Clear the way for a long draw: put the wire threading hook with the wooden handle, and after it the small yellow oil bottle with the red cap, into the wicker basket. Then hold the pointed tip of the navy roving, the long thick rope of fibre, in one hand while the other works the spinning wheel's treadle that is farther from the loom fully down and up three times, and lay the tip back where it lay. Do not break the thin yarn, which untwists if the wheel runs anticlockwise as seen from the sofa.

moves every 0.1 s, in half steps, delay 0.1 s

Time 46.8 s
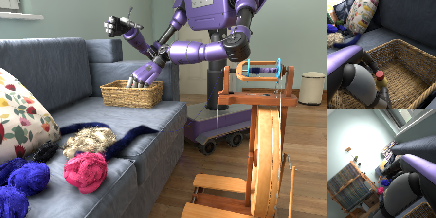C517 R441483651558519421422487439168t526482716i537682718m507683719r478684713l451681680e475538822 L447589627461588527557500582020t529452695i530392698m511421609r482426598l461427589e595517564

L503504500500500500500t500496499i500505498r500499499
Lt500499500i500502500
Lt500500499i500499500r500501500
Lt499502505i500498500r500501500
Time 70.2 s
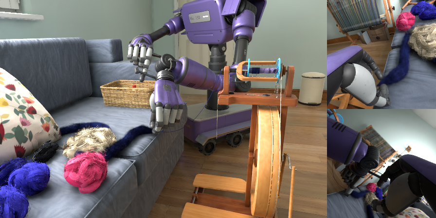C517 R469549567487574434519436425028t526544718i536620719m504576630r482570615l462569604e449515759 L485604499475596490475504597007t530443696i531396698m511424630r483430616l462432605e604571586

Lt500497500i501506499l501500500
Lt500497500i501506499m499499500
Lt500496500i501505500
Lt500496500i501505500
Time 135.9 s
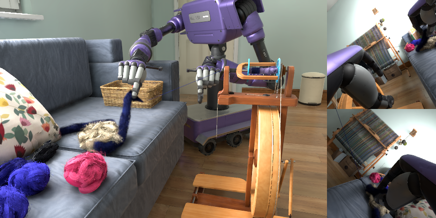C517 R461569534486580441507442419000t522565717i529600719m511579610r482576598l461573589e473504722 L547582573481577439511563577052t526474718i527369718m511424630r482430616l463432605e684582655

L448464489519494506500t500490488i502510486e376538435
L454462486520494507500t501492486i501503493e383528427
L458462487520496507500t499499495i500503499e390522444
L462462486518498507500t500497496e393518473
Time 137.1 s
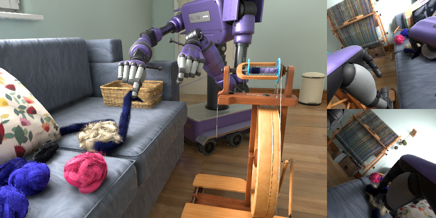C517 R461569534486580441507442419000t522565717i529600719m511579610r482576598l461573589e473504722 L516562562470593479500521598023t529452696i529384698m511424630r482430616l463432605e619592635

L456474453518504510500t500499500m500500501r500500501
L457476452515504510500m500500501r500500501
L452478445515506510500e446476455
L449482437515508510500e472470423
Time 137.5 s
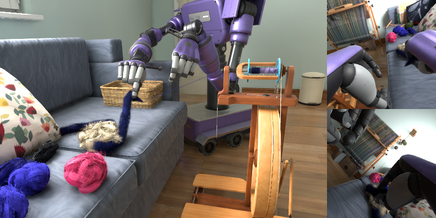C517 R461569534486580441507442419000t522565717i529600719m511579610r482576598l461573589e473504722 L505557553463593496504506600022t529452696i529385698m511424630r483430616l463432604e601588627

L444486427514512512500e498466392
L442486423515512513500e497466410
L445486426514512515500e476468445
L446488431512510516500e467472468
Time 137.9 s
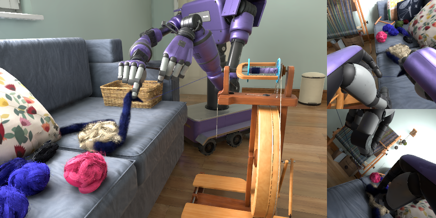C517 R461569533486580441507442419000t522565717i529600719m511579610r482576598l461573589e473504722 L492554539458590514515492599022t529452696i529385698m511424630r483430616l463432604e595580607

L448504438509508514500
L447520448506504511500
L455530466501500508500
L466534481498496506500
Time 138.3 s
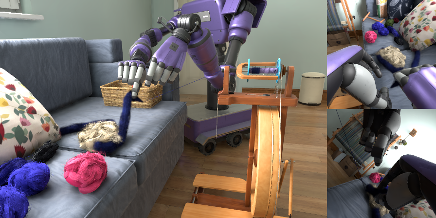C517 R461569534486580441507442419000t522565717i529600719m511579610r482576598l461573589e473504722 L481554529454585527524483596021t529452696i529385698m511424630r483430616l463432604e587573599

L477532493e511514515
L486526498e522512506
L496514499e519510503
L501506498
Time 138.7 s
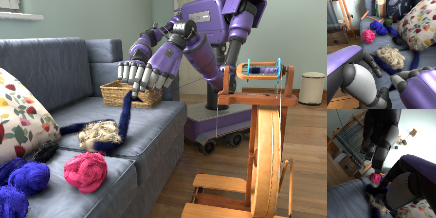C517 R461569533486580441507442419000t522565717i529600719m511579610r482576598l461573589e473504722 L475561527453584526524483596021t529452696i529385698m511424630r483430616l463432604e588573599

hold
hold
hold
hold
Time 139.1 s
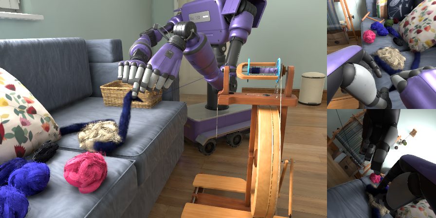C517 R461569534486580441507442419000t522565717i529600719m511579610r482576598l461573589e473504722 L474561526452584525523485596021t529452696i529385698m511424630r483430616l463432604e589574600

hold
hold
hold
L500502503
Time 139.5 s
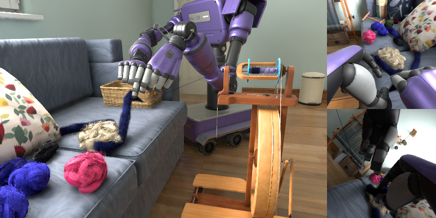C517 R461569534486580442507442419000t522565717i529600719m511579610r482576598l461573589e473504722 L475561526452584525523485596021t529452696i529385698m511424630r483430616l463432604e589574600

L496510505
L491520508
L485528511
L482534511
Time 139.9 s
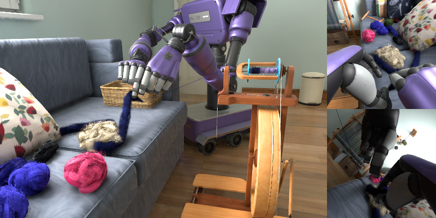C517 R461569534486580442507442419000t522565717i529600719m511579610r482576598l461573589e473504722 L473565527452584525523485596021t529452696i529385698m511424630r483430616l463432604e590575601

L480536511e516506503
L482532511e529504485
L486528509e521504492
L489522509e506504505
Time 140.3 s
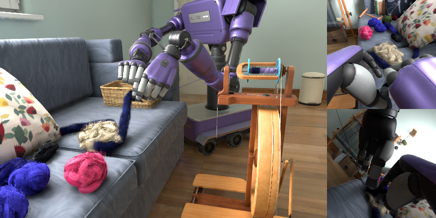C517 R461569534486580441507442419000t522565717i529600719m511579610r482576598l461573589e473504722 L469572530453584525523485596021t529452696i529385698m511424630r483430616l463432604e593576601

L489516506
L493510505
L497506503
hold
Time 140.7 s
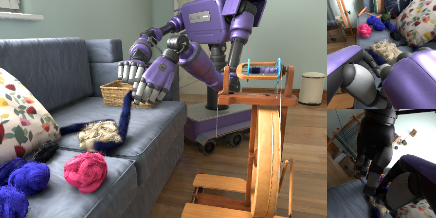C517 R461569534486580441507442419000t522565717i529600719m511579610r482576598l461573589e473503722 L466576531452584525523484596021t529452696i529385698m511424630r483430616l463432604e595577603

hold
Lt500495500i500505500
Lt500494500
Li501506500
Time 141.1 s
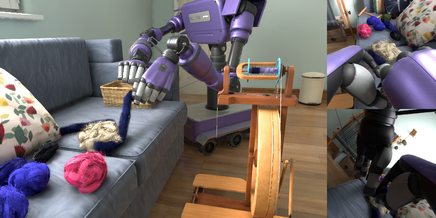C517 R461569534486580442507442419000t522565717i529600719m511579610r482576598l461573589e473503722 L466576531452584525523485596018t529449696i529387698m511424630r483430616l463432604e595578603

Lt500497500i501506500
L502498501i501506500
Lt500498499i500506499
Lt500497499i500506499
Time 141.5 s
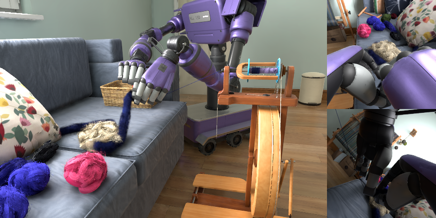C517 R461569534486580442507442419000t522565717i529600719m511579610r482576598l461573589e473503722 L466577531452584525523485596010t529445696i531393699m511424630r483430616l463432604e595578603

Lt500497500i500506500
Lt500497500i501505500
Lt500497500i501506500
Lt500496500i501506500
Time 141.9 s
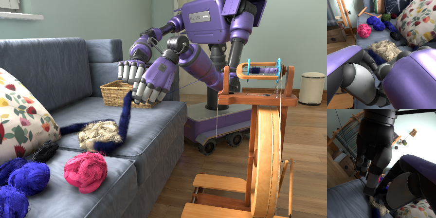C517 R461569534486580442507442419000t522565717i529600719m511579610r482576598l461573589e473503722 L466577531452584525523485596003t529441696i531399699m511424630r483430616l463432604e595578603

Lt500496500i500506500
Lt500501500i500506499
Lt500500499i500502499
Lt501495498i501505497m500500498r500500497l500499499
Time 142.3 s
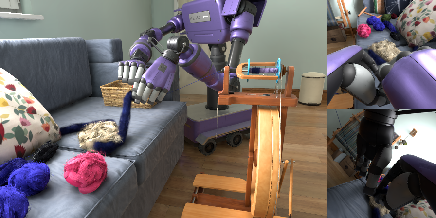C517 R461569534486580442507442419000t522565717i529600719m511579610r482576598l461573589e473503722 L466577531452584525523485596000t529440696i531405699m511424630r483430616l463432604e595578603

Lm500500495r500499495l500499497
Lm500500495r500500495l501499496
Lt500496499m500500495r500499496l501499496
Lr500499497
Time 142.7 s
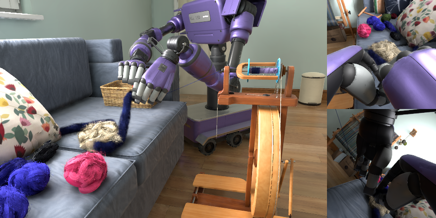C517 R461569534486580442507442419000t523566717i529600719m511579610r482576598l461573589e473503722 L466577531452584525523485596000t530438695i532405698m511424625r483429611l463431600e595578603

Lm500500497l500500498
hold
hold
hold
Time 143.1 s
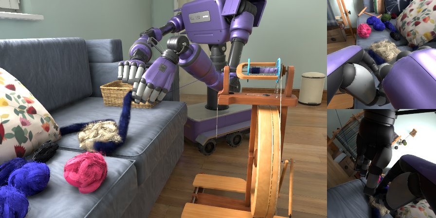C517 R461569534486580442507442419000t523566717i529600719m511579610r482576598l461573589e473503722 L466577531452584525523485596000t529438695i532406698m511424621r483429609l463431598e595578603

L500496500
L499496502
hold
hold
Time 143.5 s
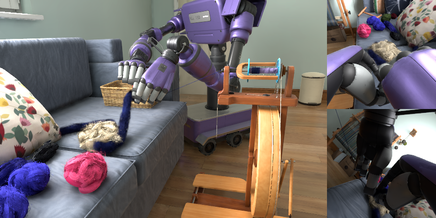C517 R461569534486580442507442419000t523566717i529600719m511579610r482576598l461573589e473503722 L466577531452584525523485596000t529438695i532406698m511424621r483429609l463431598e595578603

hold
Rt505510497i501489497m500500501r500499501l501499501
Rt504498499i499501499m500499503r500500505l501500505
Rt504483501i498514500m500499510r500497509l502497511
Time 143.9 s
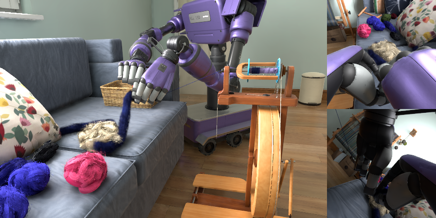C517 R461569534486580441507442419000t523566717i528601719m511579610r482575599l461573589e473503722 L466577531452584525523485596000t529438695i532406698m511424621r483429609l463431598e595578603

Rt503479501i498518500m500498512r500496514l501497508
Ri499516501l500498505 Lt501495499i501505498m500499499r499499498l501499499
Ri499506500m499500504r500498506l500500503 Li501506498m500499498r499499497l501499498
Rt500499500m499500504r500500503l501500503 Lt501494498i501507497m500500497r499499497l500499497
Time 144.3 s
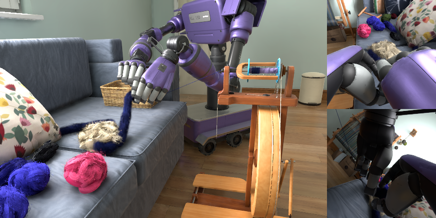C517 R461569534486580442507442419027t526545717i527619719m511576623r483571614l462569599e473504722 L466576531452584525523485596000t530437695i532406698m511423621r483428607l463430597e595578603

Rm500500504l501500503
Rm500500504 Lt500493498i501508497m500500497r500499497l501500498
Ri500499500m500500504l501499502
Lt500492497i501509496m500499497r500499497l501499498
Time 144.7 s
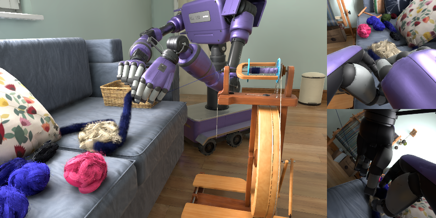C517 R461569534486580442507442419027t526545717i526620719m511576627r483571616l462569603e473503722 L466576531452584525523485596000t530436695i532407698m511423618r482428605l462429595e595578603

Lt501490497i502510495m500499497r500499497l500499498
hold
Lt501489496i502510494m500499497r499498497l500499498
R508496509
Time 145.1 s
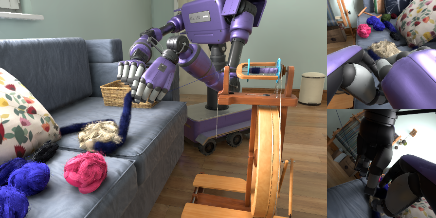C517 R461569534486580442507442419027t526545717i527620719m511576629r483571616l463569604e473503722 L466576531452584525523485596000t530435696i532408699m512422614r483427601l462428592e595578603

R509490514 Li502511494m500500497r499499497l501499498
R511480520 L503496500
R513472527
R514466533500500500500
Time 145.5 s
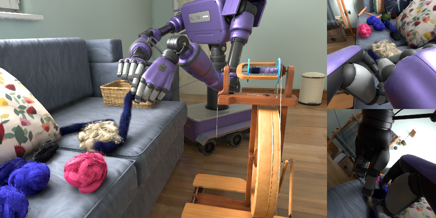C517 R461565536485580441506442419027t526545717i527620719m511576629r483571616l463568604e471505725 L466576531452584525523485596000t530435695i532408698m512422611r482426598l462427589e595578603

R515464540 L503498500
R520466550e465504541 L503498497
R521464558500496500500 L504500495498498499500
R526466565499492502500 L508502488497494495500
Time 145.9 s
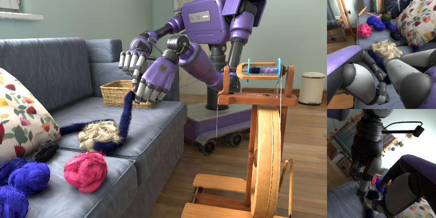C517 R462557545484579441506441419027t526545717i527620719m511576629r483571616l463568604e463509735 L466577530452584525523484596000t530435695i532408698m512422610r482426598l462427589e595577603

R532468567499490502500 L513506479495490490500
R534472567499490502500 L516512469492486485500
R536474566497488503500 L523518462490482481500
R534476561497488503500 L524520457489478480500
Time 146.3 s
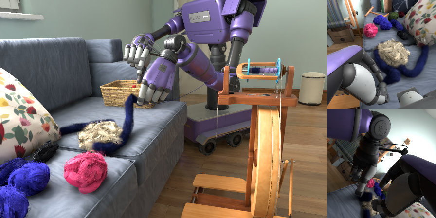C517 R467548559484576437511438422027t526545717i527620719m511576629r483571616l463568604e454514749 L470579524458589518513487598000t529435695i532408698m512422610r482426598l462427589e594576601

R532478557497488503500 L524520454489478480500
R528484541499488502500 L523522456490478478500
R520492526 L523522456490478478500
R511498512 L520526459490482481500
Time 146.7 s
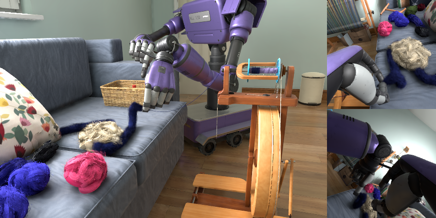C517 R472543570486573433518435426027t526545717i527620719m511576629r483571616l463568604e448516761 L475585514470595505495493600000t529435695i532408698m512422610r482426598l462427589e590573598

R509500505503496500500 L521528460490484484500
L520530465493488486500e489486482
L516534469494490489500
L515534471494492492500
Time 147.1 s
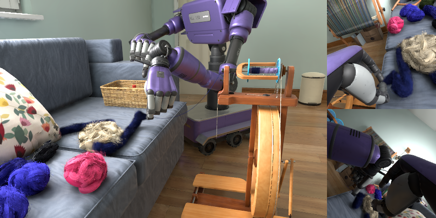C517 R473544571487574434519436425027t526545717i527620719m511576629r483571616l463568604e447514762 L480592505482598498484499599000t529435695i532408698m512422610r482426598l462427589e587570595

R502498501 L514534475495494493500
L514530478497494495500
L510528485497496497500
L508524491497498497500
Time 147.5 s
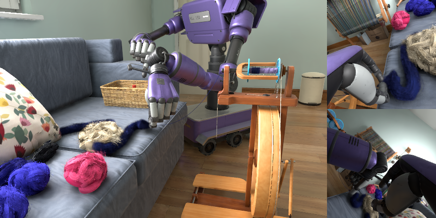C517 R473544571487574434519436425027t526545717i527620719m511576629r483571616l463568604e446513762 L483599499487599495479502598000t529435695i532408698m512422610r482426598l462427589e587570593

L504518495
L501510498
L502504501
L502500501
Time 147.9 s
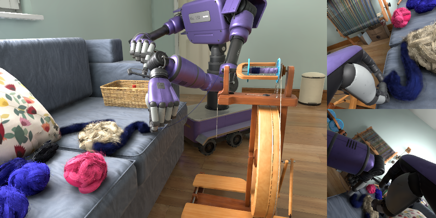C517 R473544571487574434519436425027t526545717i527620719m511576629r483571616l463568604e446513762 L484603498488599494479503598000t529435695i532408698m512422610r482426598l462427589e588570594

hold
hold
L502498501
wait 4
Lt501493498i501507497l500500499
Lt500498499i500502499l500499500
Lt500501500i500499500l500500501
Lt500502500i500498500l501500501
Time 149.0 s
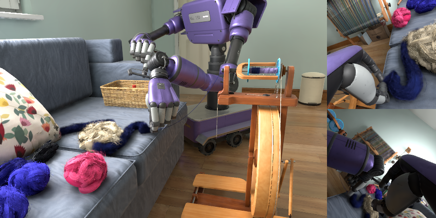C517 R473544571487574434519436425027t526545717i527620719m511576629r483571616l463568604e446513762 L484603498488599494479504598000t529435696i532408698m512422610r482426598l461426589e588570594

Lt501503499i500497499
Lt500505500i499494499m500501502r500501502l501501501
Lt500514501i498483499m500500503r500500506l500500504
Lt500511501i498485500m499502512r500502506l501502506
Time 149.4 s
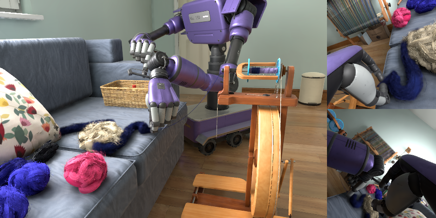C517 R473544571487574434519436425027t526545717i527620719m511576629r483571616l463568604e446513762 L484603498488599494479504598000t529438695i532405698m512422610r482425598l461426590e588570594

Lt500504500m499500510r501506507l502504510
Lm499500511r501503509
Lm500500508r500500508l501500503
Lm500501506r500499506l501500503
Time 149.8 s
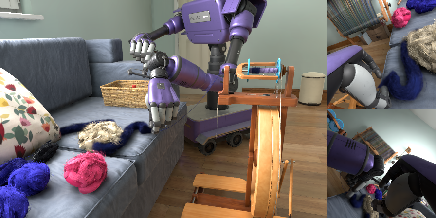C517 R473544571487574434519436425027t526545717i527620719m511576629r483571616l463568604e446513762 L484603498488599494479504598017t529448696i530388698m511423623r483431609l462431600e588570594

L502496501m500500503
L502490501r500500502
L502482501m500499501l500501501
L502472501
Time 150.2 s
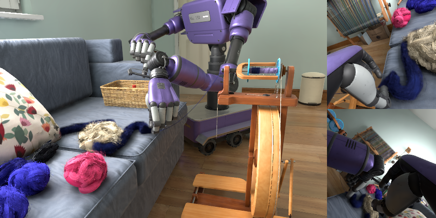C517 R473544571487574434519436425027t526545717i527620719m511576629r483571616l463568604e446513762 L484603498488599494479504598016t529448696i530388698m511424629r483430615l463431603e588570594

L503460503499498502500
L509444505499500507500m500500501
L516432509499500510500e505498491
L522430511498500511500
